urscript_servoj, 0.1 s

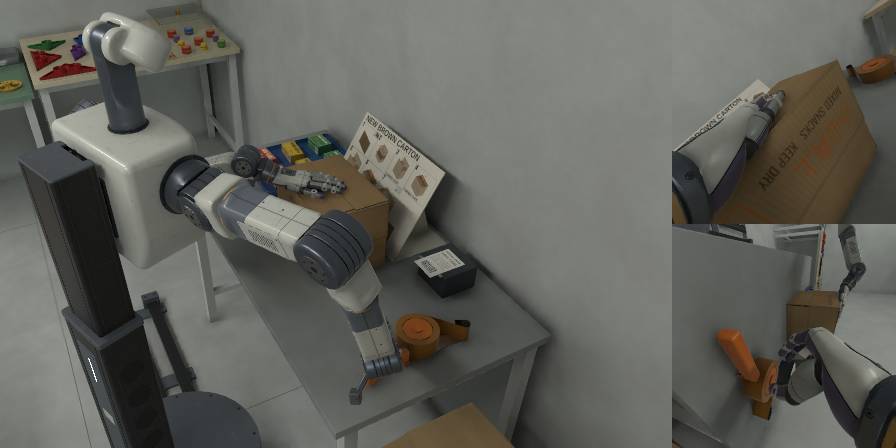R joints 15 105 -88 102 40 47 -43, 291 -505 106, 74 -8 -67, 11 99 0, 46, tips 15 16 125, 23 77 126, 6 77 125, -10 40 66, -21 39 60. L joints 28 22 -49 109 36 -45 4, 503 -66 166, 24 -39 -89, -54 71 -45, 30, tips 56 -104 75, 27 -144 97, 4 -154 101, -18 -145 97, -40 -123 85. Torso joints 742. Base. Camera -506 -1063 1154, 60 54 -59, 67 -74 0
servoj([0.2703, 1.8409, -1.5347, 1.7887, 0.6949, 0.8242, -0.7572]) # right
rq_move(134) # right
set_thumb([0.015, 0.016, 0.125]) # right
set_index([0.023, 0.077, 0.126]) # right
set_middle([0.006, 0.077, 0.125]) # right
set_ring([-0.010, 0.040, 0.066]) # right
set_little([-0.021, 0.039, 0.060]) # right
servoj([0.4840, 0.3891, -0.8555, 1.9035, 0.6308, -0.7797, 0.0660]) # left
rq_move(176) # left
set_thumb([0.056, -0.104, 0.075]) # left
set_index([0.027, -0.144, 0.097]) # left
set_middle([0.004, -0.154, 0.101]) # left
set_ring([-0.018, -0.145, 0.097]) # left
set_little([-0.040, -0.123, 0.085]) # left
set_torso([0.742])
set_base([0.000, 0.000, 0.0000])

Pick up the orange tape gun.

servoj([0.2748, 1.8049, -1.5461, 1.7672, 0.7188, 0.8139, -0.7779]) # right
set_thumb([0.015, 0.017, 0.125]) # right
set_index([0.023, 0.078, 0.126]) # right
servoj([0.5006, 0.3808, -0.8709, 1.8714, 0.6533, -0.8220, 0.0683]) # left
rq_move(216) # left
set_thumb([0.056, -0.103, 0.075]) # left
set_index([0.027, -0.141, 0.100]) # left
set_middle([0.004, -0.148, 0.108]) # left
set_ring([-0.017, -0.138, 0.105]) # left
set_little([-0.040, -0.118, 0.090]) # left
set_base([0.000, 0.000, -0.0001])
